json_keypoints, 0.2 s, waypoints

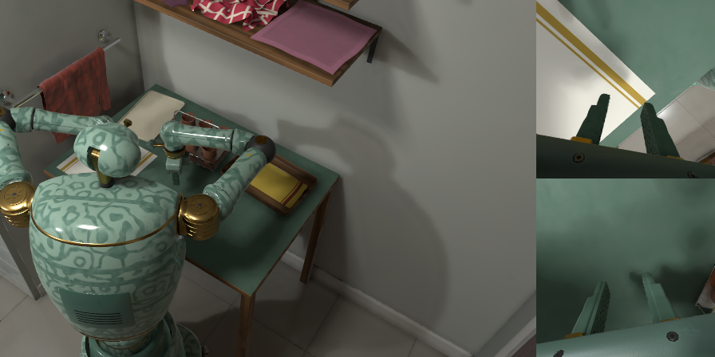R 444 -117 85, 1 0 -100, 100 0 1, 40. L 442 114 83, 0 0 -100, -100 0 0, 39. Base. Camera -745 -359 1455, 66 -4 -75, 3 -100 8
{"right": {"points": [443.1, -116.4, 205.1, 413.9, -116.9, 84.9, 473.7, -116.8, 85.3]}, "left": {"points": [442.5, 114.3, 203.2, 412.8, 114.4, 83.3, 471.6, 114.6, 83.1]}, "base": [0.0, 0.0, 0.000]}

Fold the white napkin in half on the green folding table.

{"right": {"points": [443.0, -117.8, 205.0, 413.9, -118.1, 84.8, 473.7, -118.0, 85.2]}, "left": {"points": [442.6, 113.1, 203.4, 412.9, 113.1, 83.5, 471.6, 113.3, 83.3]}, "base": [-0.5, 3.7, 0.025]}
